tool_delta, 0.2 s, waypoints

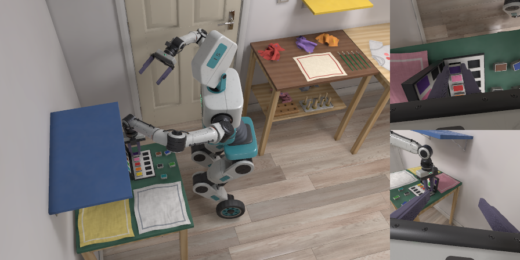R -241 1338 1532, -60 38 -71, -76 0 65, 128. L -312 1585 1180, 0 100 0, 97 0 25, 31. Base. Camera 2419, 1 76 65, 100 -1 0

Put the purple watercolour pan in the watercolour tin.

R500500500499499500500 L501500503500500500497
